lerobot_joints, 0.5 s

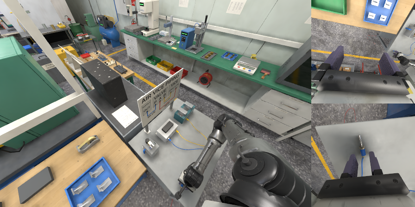R joints 20 55 -102 127 12 -61 -3, 105 -203 893, -2 16 -99, 99 10 0, 32. L joints 100 68 -77 121 105 -107 56, 403 331 1397, 0 0 -100, 0 -100 0, 94. Torso joints 572. Base. Camera 213 -56 1717, 44 -47 -77, -73 -69 0
{"right_j1.pos": 20.4, "right_j2.pos": 55.4, "right_j3.pos": -101.9, "right_j4.pos": 126.7, "right_j5.pos": 11.7, "right_j6.pos": -60.7, "right_j7.pos": -3.1, "right_grip.pos": 34, "left_j1.pos": 100.0, "left_j2.pos": 67.9, "left_j3.pos": -76.8, "left_j4.pos": 121.0, "left_j5.pos": 105.4, "left_j6.pos": -107.1, "left_j7.pos": 55.9, "left_grip.pos": 100, "t1.pos": 572.0, "forward.pos": 0.0, "left.pos": 0.0, "turn_left.pos": 0.0}

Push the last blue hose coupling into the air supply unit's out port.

{"right_j1.pos": 19.3, "right_j2.pos": 53.4, "right_j3.pos": -101.5, "right_j4.pos": 121.1, "right_j5.pos": 11.4, "right_j6.pos": -57.2, "right_j7.pos": -3.0, "right_grip.pos": 34, "left_j1.pos": 100.0, "left_j2.pos": 67.8, "left_j3.pos": -76.8, "left_j4.pos": 121.0, "left_j5.pos": 105.4, "left_j6.pos": -107.1, "left_j7.pos": 55.9, "left_grip.pos": 100, "t1.pos": 572.0, "forward.pos": 0.1, "left.pos": 0.0, "turn_left.pos": 0.0}
